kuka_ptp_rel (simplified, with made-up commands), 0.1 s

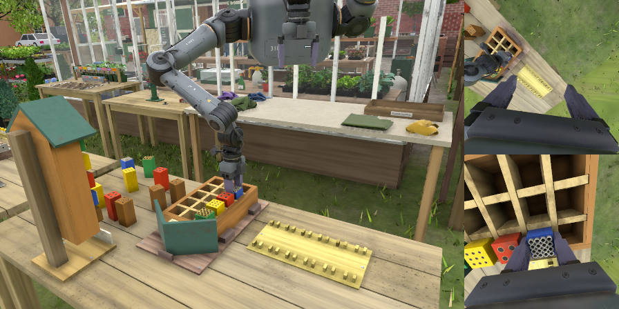R joints 60 51 -99 101 -60 -24 81, 374 -267 104, 1 1 -100, -81 58 0, 47. L joints 143 4 -110 117 -50 40 -152, 318 -40 527, 0 0 -100, 0 100 0, 94. Torso joints 735. Base. Camera 1383 -300 657, -93 3 -38, 5 100 -5

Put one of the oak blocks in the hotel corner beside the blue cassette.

R: PTP_REL {A1 0.55, A2 0.46, A3 0.37, A4 1.01, A5 -1.02, A6 0.11, A7 0.71}
R: GRIP(58.0)
